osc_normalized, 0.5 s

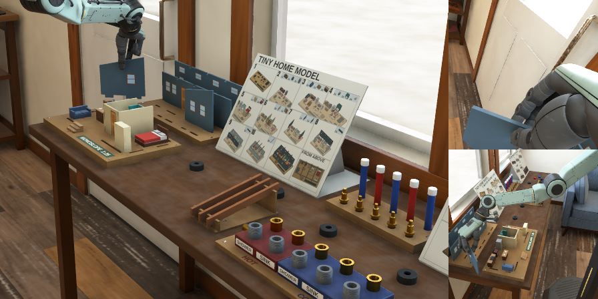R 71 751 143, -23 5 -97, -31 94 12, 1, tips 20 46 148, 30 67 150, 8 66 149, -13 51 68. Base. Camera 1340 -1194 721, -39 85 -36, 91 42 2

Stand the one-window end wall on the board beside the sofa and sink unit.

[-0.280, -0.220, 0.032, 0.000, -0.010, 0.583, 1.00, 0.000, 0.000, 0.000, 0.000, 0.000, 0.000, 0.000, 0.000, 0.000, 0.000, 0.000, 0.000, 0.000, 0.000, 0.000]
